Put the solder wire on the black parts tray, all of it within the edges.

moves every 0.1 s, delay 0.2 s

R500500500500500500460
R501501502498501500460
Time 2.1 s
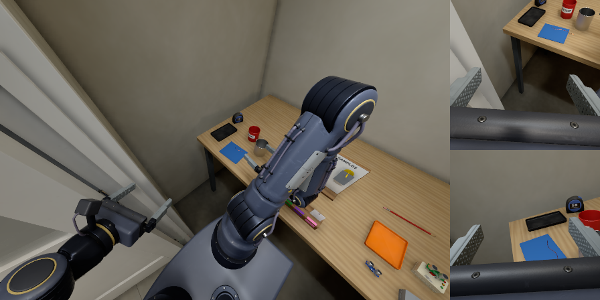C551 R533625348446507584584513553110e554544311 L448605293525550583593510466110e433541174

R502503507494502499460
R503506513490504499460 L499499499
R505509518486507498460
R507511520484508498460
R507511520483508498460
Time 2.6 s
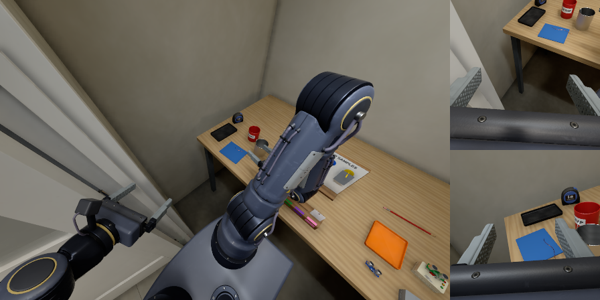C551 R534627353449517585586518548070e549542309 L448605293525550583593510466110e433541174

R507510520484508498469
R506509518485508498500
R505508515487506498500
R504506511490505499500
R503503506494503499500
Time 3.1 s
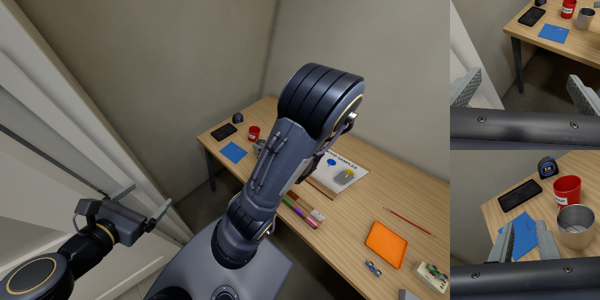C551 R538633363462542582592526529028e536535301 L448605293525550583593510466110e433541174

hold
R500499500
hold
hold
R500500499
R501501501
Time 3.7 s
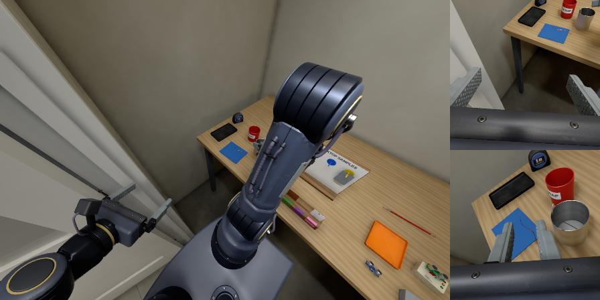C551 R539634366465549580593527524028e534534298 L448605293525550583593510466110e433541174

R503505507499501501500
R506510515498502502500
R509516523497503503500
R511520527496503504500
R510518525497502503500
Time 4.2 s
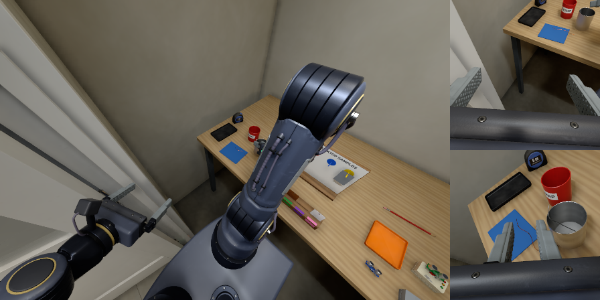C551 R540637370466550580593529522028e537536301 L448605293525550583593510466110e433541174

R508513519498502502500
R505509513498502501500 L500500499
R504506509499502501500
R502503505
R501500501500500500500
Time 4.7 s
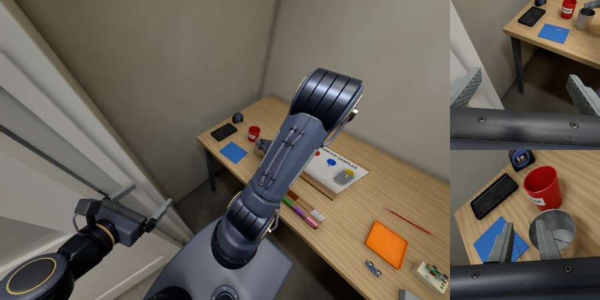C551 R545645381466552578592534517028e547542311 L448605293525550583593510466110e433541174

hold
hold
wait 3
R500499498
hold
R500499499
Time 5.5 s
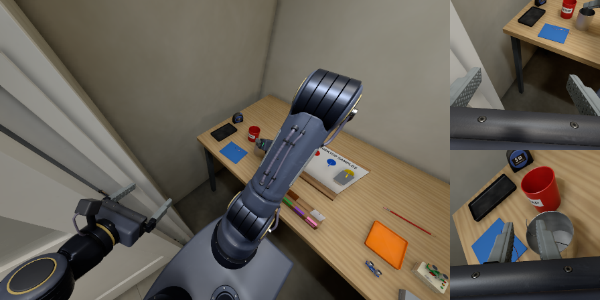C551 R545646382466552578592535516028e547542312 L448605293525550583593510466110e433541174

hold
R499499500500500500490
R498502504
R495508510
R494511512
R495509511
R497506508
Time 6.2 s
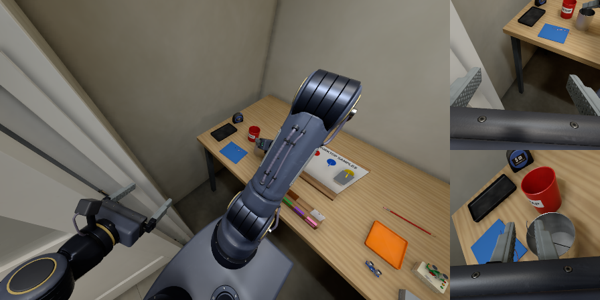C551 R544647384466552578592535516018e549544314 L448605293525550583593510466110e433541174

R498504505
R498502502
R499500501
hold
R500499499500500500482
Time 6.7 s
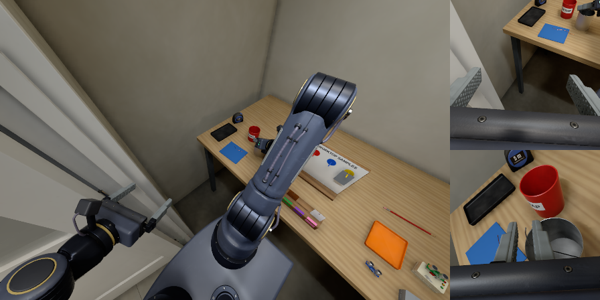C551 R542651388466552578592535516018e551546318 L448605293525550583593510466110e433541174

hold
hold
hold
hold
hold
hold
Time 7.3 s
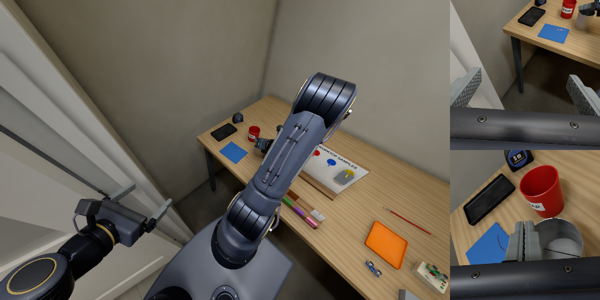C551 R542651388466553578592535516000e551546318 L448605293525550583593510466110e433541174

hold
R499492500
R498483500
R496471499
R495461499
R495456499
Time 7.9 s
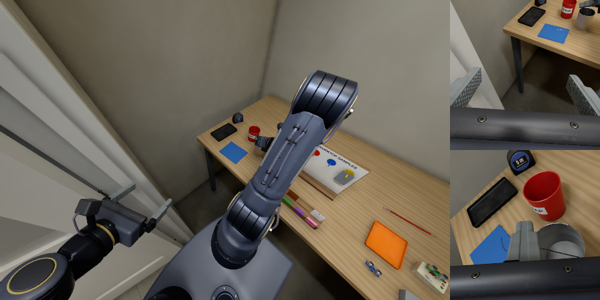C551 R542646388466552578592535516000e549544315 L448605293525550583593510466110e433541174

R496456499
R496462500
R497471500
R498484500
hold
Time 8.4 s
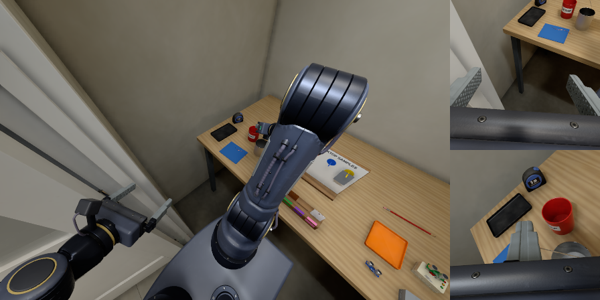C551 R540625389467553578592535516000e536535299 L448605293525550583593510466110e433541174

hold
hold
hold
R493500503502498497500
R484500508503494494500
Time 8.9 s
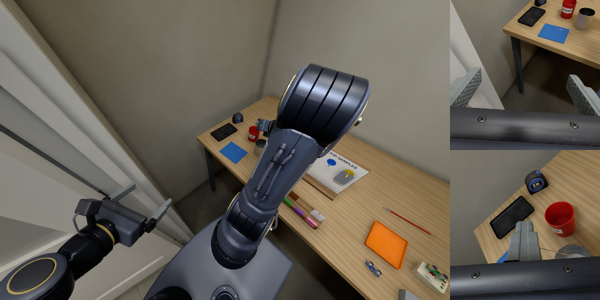C551 R539623389466553578592535516000e534534296 L448605293525550583593510466110e433541174

R474502514503491491500
R467504518504489488500
R465507519505488487500
R465510519505487486500
R467513518504488487500
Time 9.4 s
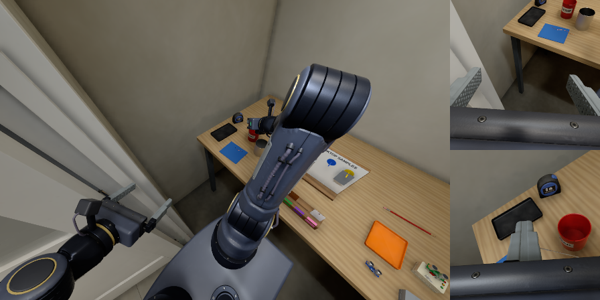C551 R527624395463553576593519531000e536535298 L448605293525550583593510466110e433541174

R467515518504488487500
R467519517505487486500
R470521517505487486500e512516531
R471523516505488487500
R474525515505488487500
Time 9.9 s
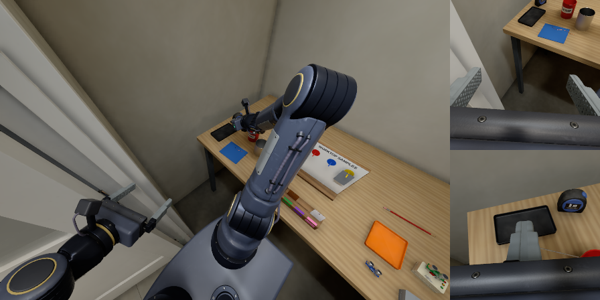C551 R509633405460557572585493553000e542540311 L448605293525550583593510466110e433541174

R473529513505487486500
R475532512505487486500
R478533511505488486500
R480534511505488487500
R483531509504489489500
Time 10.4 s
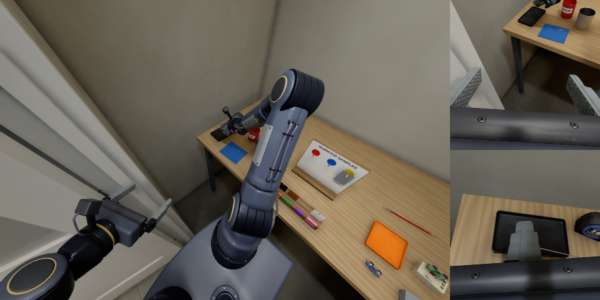C551 R495649413458561567566469569000e542549329 L448605293525550583593510466110e433541174

R489526505503492491500
R492521503502495495500
R494517502501498498500
R497514502
R498510501
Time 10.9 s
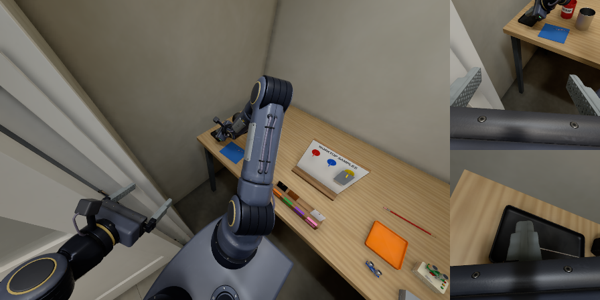C551 R488664417458564564549456575000e532558342 L448605293525550583593510466110e433541174

R498508500
R499505500
hold
R500500499
hold
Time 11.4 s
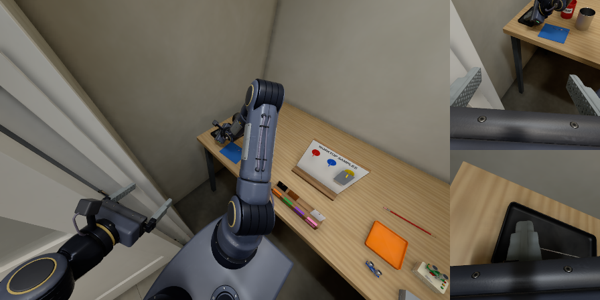C551 R487669418458564565549456575000e529562346 L448605293525550583593510466110e433541174

hold
R500497499500500500516
R500496499
hold
R501498498
R502495496
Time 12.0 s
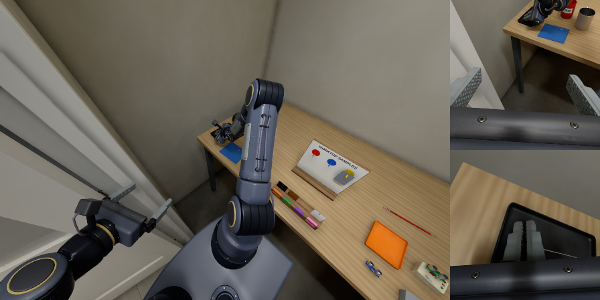C551 R487668418458564565549456575011e529562346 L448605293525550583593510466110e433541174

R504489492
R507481487500501501500e511486485
R510473484500502503540
R511466483499504506540
R510463484499507509540
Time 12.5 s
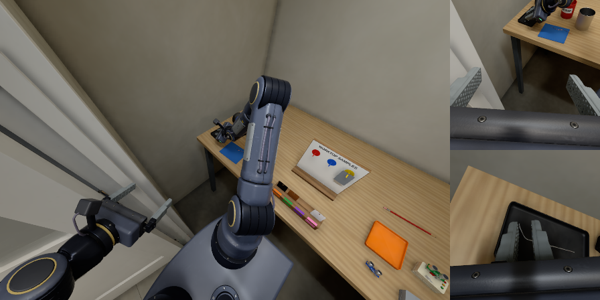C551 R489663414458564565550457575016e531559343 L448605293525550583593510466110e433541174

R508464486499507510540
R506469488498506510540
R505476491498505508540
R504482493499504505540
R502490496500502503535
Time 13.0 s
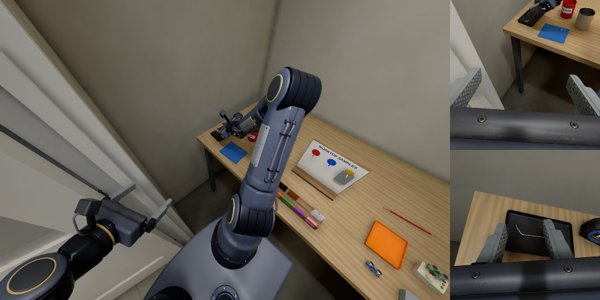C551 R494645407456559568564468569053e539548328 L448605293525550583593510466110e433541174

hold
hold
hold
hold
hold
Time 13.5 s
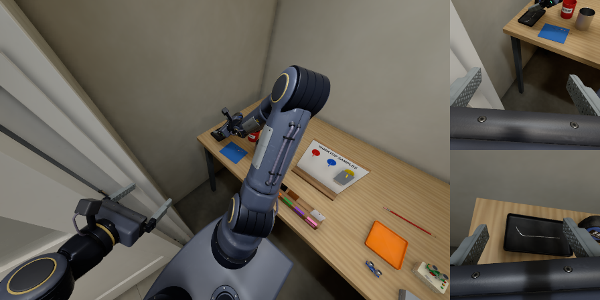C551 R495642406456557569567471568095e540545323 L448605293525550583593510466110e433541174

hold
hold
hold
hold
hold
